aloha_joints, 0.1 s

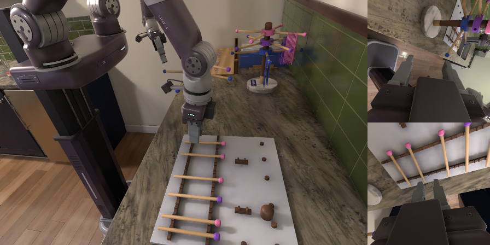R joints 14 50 18 83 3 37 -6, 466 -280 140, -12 6 -99, -20 -98 -4, 23. L joints 63 28 40 116 59 48 -107, 258 266 203, 37 -67 -64, 12 -65 75, 66. Torso joints 937. Base. Camera 537 -739 508, -18 80 -57, 98 14 -11
[1.108, 0.484, 0.691, 2.030, 1.023, 0.837, -1.863, 0.70, 0.242, 0.866, 0.319, 1.445, 0.059, 0.641, -0.097, 0.24, 0.937, 0.000, 0.000, 0.000]

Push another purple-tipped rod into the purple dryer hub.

[1.107, 0.484, 0.691, 2.030, 1.023, 0.836, -1.863, 0.70, 0.338, 0.975, 0.306, 1.348, -0.034, 0.658, -0.164, 0.24, 0.937, 0.000, 0.000, 0.000]
